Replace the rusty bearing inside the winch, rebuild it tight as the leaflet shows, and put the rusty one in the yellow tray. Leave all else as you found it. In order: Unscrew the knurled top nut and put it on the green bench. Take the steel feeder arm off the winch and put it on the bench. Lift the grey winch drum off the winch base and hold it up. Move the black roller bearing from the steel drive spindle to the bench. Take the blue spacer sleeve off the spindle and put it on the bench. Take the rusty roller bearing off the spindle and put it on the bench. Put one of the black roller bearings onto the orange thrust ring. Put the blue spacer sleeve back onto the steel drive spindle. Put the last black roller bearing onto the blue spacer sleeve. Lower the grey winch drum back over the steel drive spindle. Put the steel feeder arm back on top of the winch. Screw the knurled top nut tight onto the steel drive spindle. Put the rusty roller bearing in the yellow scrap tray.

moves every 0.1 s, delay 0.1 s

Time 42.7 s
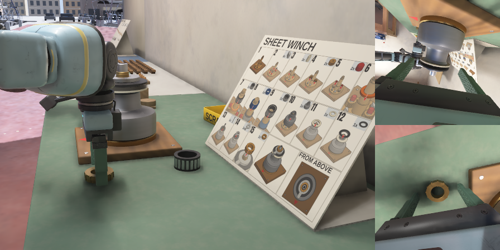C516 R460575429500600500470500596095e438512356 L454545502547520414588500548110e358552576

R500453500
R500450500
R500449502
R500448504e499475508
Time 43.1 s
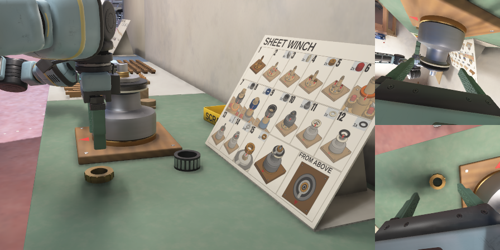C516 R460553429500600500470500596095e437502356 L454545502547520414588500548110e358552576

R501450509e500475513
R502454518e503476524
R503461529e505478533
R504470540e506481542
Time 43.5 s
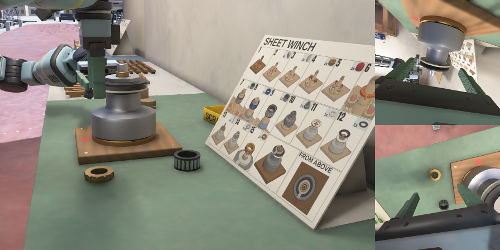C516 R461532435500600500470500596095e438492366 L454545502547520414588500547110e358552576

R504481546e506487547
R504491551e504490551
R505497552e502495552
R505500552e499498552
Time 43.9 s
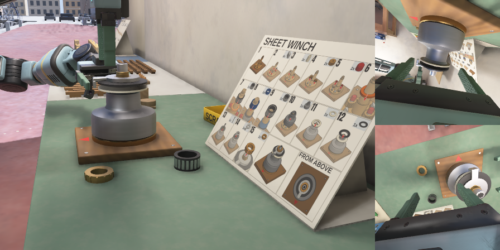C516 R463524456500600500470500596095e440487388 L454545502547520414588500548110e358552576

R505503551
R505507550
R504516538
R502529519
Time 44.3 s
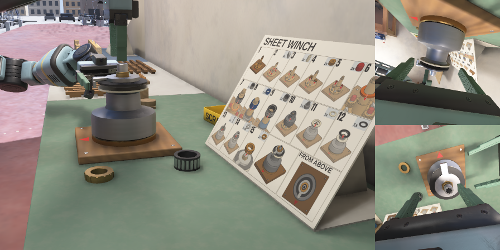C516 R465526478499600500470500596095e438489409 L454545502547520414588500548110e358552576

R502532505
R501524500
R500513500
hold
